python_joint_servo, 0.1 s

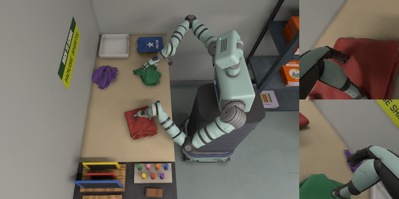R joints 67 83 -56 129 61 -64 83, 527 -216 942, 25 7 -97, 94 24 26, 64, tips 13 1 105, 18 77 106, 3 78 105. L joints 49 25 -27 98 56 -106 67, 576 103 822, -4 0 -100, -98 17 4, 81, tips 13 11 103, 18 -89 104, 3 -90 105. Torso joints 187. Base. Camera 515 744 2129, 1 -52 -86, -100 0 -1
right.servo_j([1.176, 1.443, -0.986, 2.252, 1.058, -1.121, 1.442])
right.gripper.move(0.064)
right.move_thumb(0.013, 0.001, 0.105)
right.move_index(0.018, 0.077, 0.106)
right.move_middle(0.003, 0.078, 0.105)
left.servo_j([0.863, 0.428, -0.470, 1.719, 0.983, -1.856, 1.172])
left.gripper.move(0.081)
left.move_thumb(0.013, 0.011, 0.103)
left.move_index(0.018, -0.089, 0.104)
left.move_middle(0.003, -0.090, 0.105)
torso.move(0.187)
base.move(0.000, 0.000, 0.000)

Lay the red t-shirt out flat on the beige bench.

right.servo_j([1.177, 1.442, -0.986, 2.251, 1.059, -1.122, 1.442])
right.move_thumb(0.013, 0.002, 0.105)
right.move_middle(0.003, 0.077, 0.105)
left.servo_j([0.858, 0.400, -0.474, 1.723, 0.957, -1.924, 1.273])
left.move_thumb(0.013, 0.010, 0.104)
left.move_index(0.018, -0.090, 0.104)
left.move_middle(0.003, -0.085, 0.106)
